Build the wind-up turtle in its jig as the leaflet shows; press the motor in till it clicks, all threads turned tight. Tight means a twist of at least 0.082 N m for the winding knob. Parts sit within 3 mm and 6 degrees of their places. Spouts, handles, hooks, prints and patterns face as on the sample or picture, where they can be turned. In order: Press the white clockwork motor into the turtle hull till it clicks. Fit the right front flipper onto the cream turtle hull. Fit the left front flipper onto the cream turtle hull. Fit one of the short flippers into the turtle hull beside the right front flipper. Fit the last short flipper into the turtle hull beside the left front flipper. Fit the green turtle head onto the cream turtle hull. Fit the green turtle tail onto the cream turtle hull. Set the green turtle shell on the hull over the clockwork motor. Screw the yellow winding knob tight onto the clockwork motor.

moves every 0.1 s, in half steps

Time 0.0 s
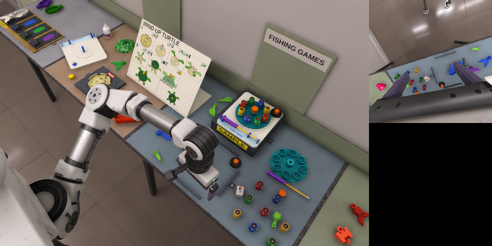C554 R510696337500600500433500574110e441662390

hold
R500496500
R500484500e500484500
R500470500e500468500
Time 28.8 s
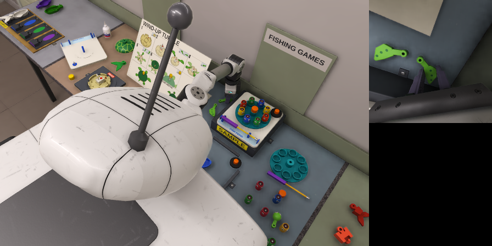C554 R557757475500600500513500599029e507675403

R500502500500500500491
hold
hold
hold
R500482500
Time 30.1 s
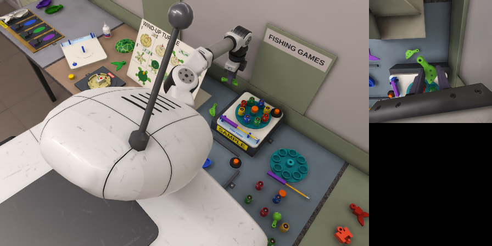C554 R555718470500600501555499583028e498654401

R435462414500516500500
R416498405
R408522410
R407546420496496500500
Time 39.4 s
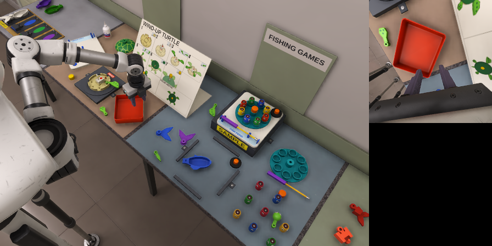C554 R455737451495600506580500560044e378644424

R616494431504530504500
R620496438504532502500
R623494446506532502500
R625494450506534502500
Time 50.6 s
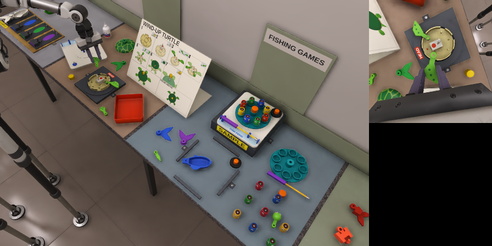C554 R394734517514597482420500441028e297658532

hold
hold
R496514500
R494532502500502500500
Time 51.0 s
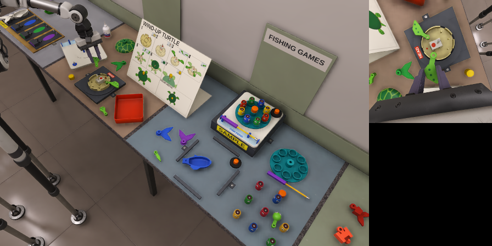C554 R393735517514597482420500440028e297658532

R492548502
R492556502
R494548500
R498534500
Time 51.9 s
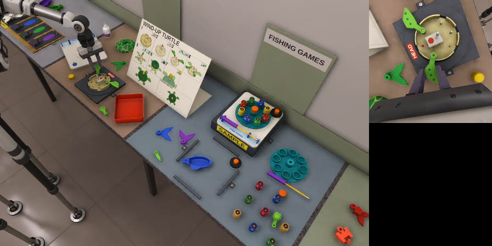C554 R392747518513597482419500441028e297664533

R500510500
R502518500500502500500
R502522500
R500520500
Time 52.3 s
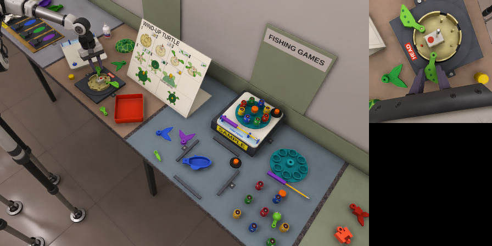C554 R392751518513597482418500442028e298666534

R498518500
R500514500
R500508500
hold
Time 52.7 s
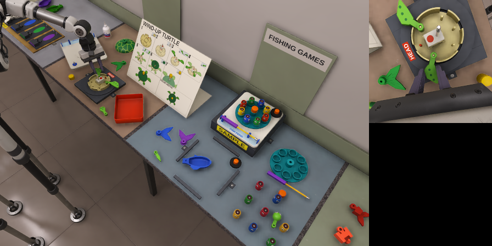C554 R392753518513597482418500442028e298668534

R500502500
hold
R500502500500500500510
R500502500500500500509
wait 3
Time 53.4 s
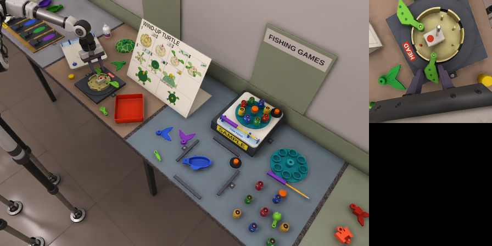C554 R392753518514597482418500442037e298668534

hold
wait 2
R500480500
R504460504500504500500
R523446519502516502500
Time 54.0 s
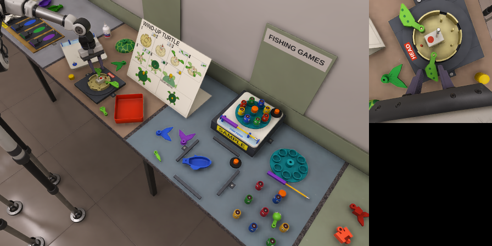C554 R392749518513597482418500443037e298666534

R547446539504532504504
R574462560508548503500
R589480575510558505505
R597492580512564503500
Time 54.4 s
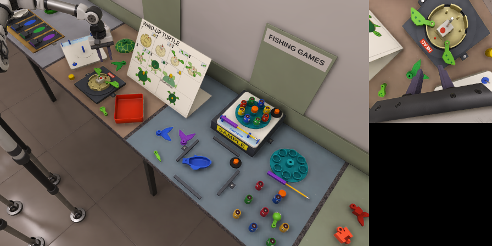C554 R405741529505599484405500470041e314663537

R599496582512566501500
R599500584512566501500
R599504584514566499500
R601508584514566497500
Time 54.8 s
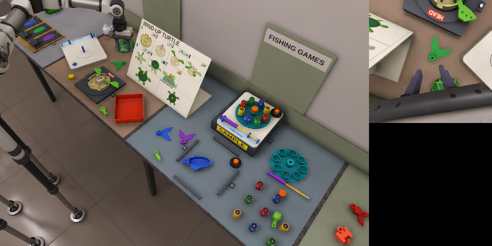C554 R426741546499600491401500517042e339666536

R599510582514564497500
R589518573512556495500
R572526560510546495500
R543532539506528496500
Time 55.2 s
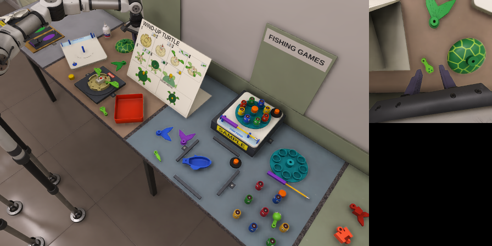C554 R443743559499600498414500551042e361672529

R519532519504512498500
R502524508
hold
hold
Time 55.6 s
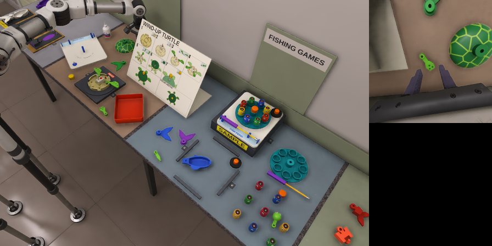C554 R447748562500600500419500558042e364675528

hold
R502512500500500500496
R504526500500500500493
R506538498
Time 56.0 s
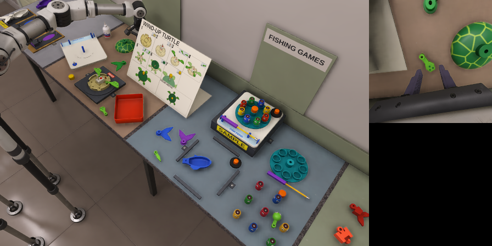C554 R447751562500600500419500558042e365676527

R504540498
R500532500
R500522500
R500512500
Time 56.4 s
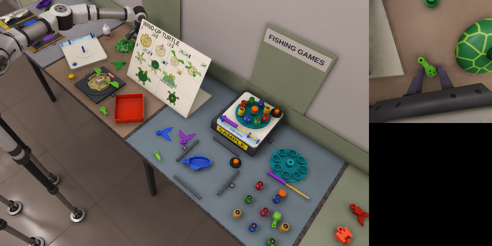C554 R448757562500600500419500558035e367680526

R500504500502500500500
R500500500
hold
R500500500500500500491
hold
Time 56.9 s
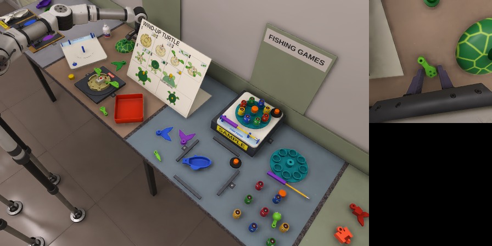C554 R448758562500600500419500558035e366680526

hold
hold
R500500500500500500491
hold
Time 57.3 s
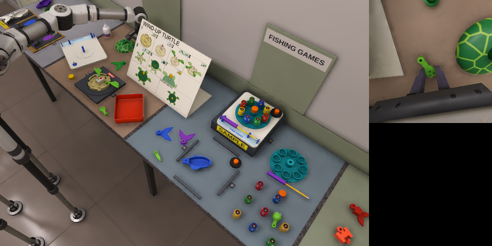C554 R448758562500600500419500558025e366680526

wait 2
R500480500500500500491
R498458498500498500500
R492428493500488500500
R479418485500474500500
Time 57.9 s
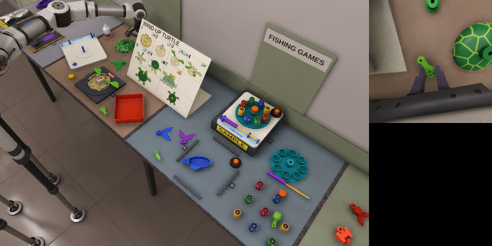C554 R447750561500600501417500556025e364675528

R458430469498448500500
R441456452498424500500
R430474444500412500500
R430482442500408500500
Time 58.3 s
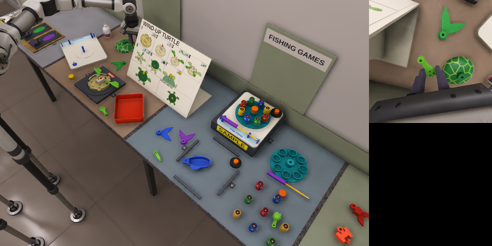C554 R436739553500600501401500512025e349666534

R434484440498408498500
R438486436498408498500
R442488433498408500500
R446490433498408500500
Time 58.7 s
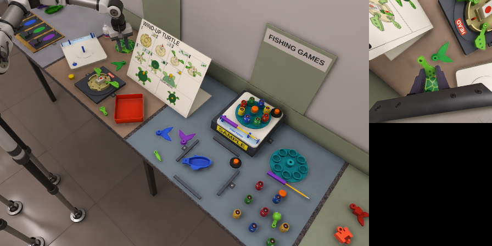C554 R423736540501600501414501449025e334659536

R448490431500408500500
R451492429500408500500
R455494427498408500500
R459496426498408500500
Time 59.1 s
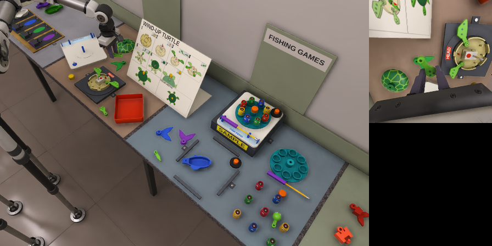C554 R413734526500600500462501408025e326652535

R463498424500408500500
R467500422500408500500
R471502420500408500500
R473504418500408500500
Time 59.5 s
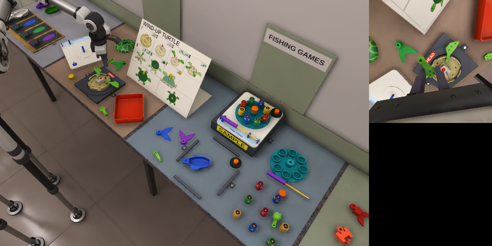C554 R406734512500600501518501402025e323645534

R477506415500408500500e508504501
R481506413500408498500e512516505
R484510411498408498500
R487514413500410500500
